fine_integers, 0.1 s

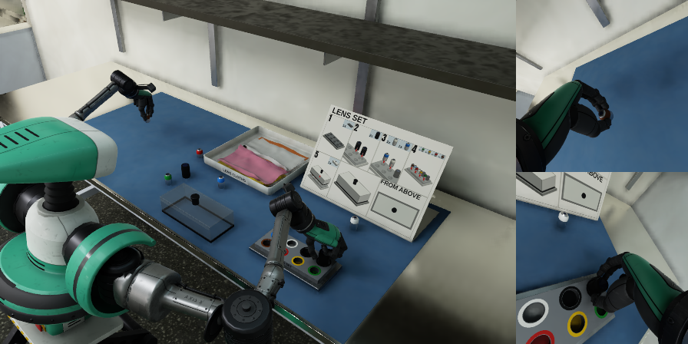R 533 -424 54, 4 -2 -100, 71 -70 4, 36, tips 15 21 124, 24 72 125, 7 72 125, -10 40 66, -21 40 59. L 655 513 119, 4 3 -100, -88 -47 -5, 17, tips 15 -30 124, 23 -60 125, 7 -63 126, -10 -43 56, -22 -42 51. Base. Camera -241 -873 906, 62 55 -55, 66 -75 0
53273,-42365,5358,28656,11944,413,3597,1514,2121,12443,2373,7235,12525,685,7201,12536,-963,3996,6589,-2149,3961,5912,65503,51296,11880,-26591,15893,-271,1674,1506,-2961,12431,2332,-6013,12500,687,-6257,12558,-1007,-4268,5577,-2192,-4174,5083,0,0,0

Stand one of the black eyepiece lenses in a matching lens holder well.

53224,-42430,5718,28656,11944,418,3599,1533,2144,12446,2372,7202,12530,682,7209,12533,-965,3983,6585,-2134,3963,5918,65507,51297,11896,-26588,15892,-272,190,1693,-4082,12122,2264,-5320,12232,672,-5832,12431,-1019,-4291,5543,-2130,-4089,5143,-15,-6,0
